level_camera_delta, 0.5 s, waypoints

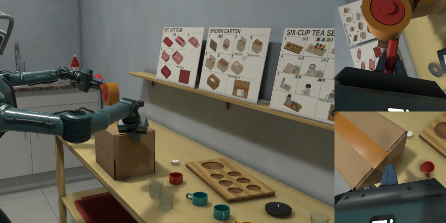R -118 444 1505, 11 77 63, 99 0 -17, 0. L -308 285 1890, 96 28 -5, -24 88 42, 22. Base. Camera 616, 0 21 98, 100 -1 0

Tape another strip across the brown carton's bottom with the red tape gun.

R498500504500500500502 L484523528491501496478
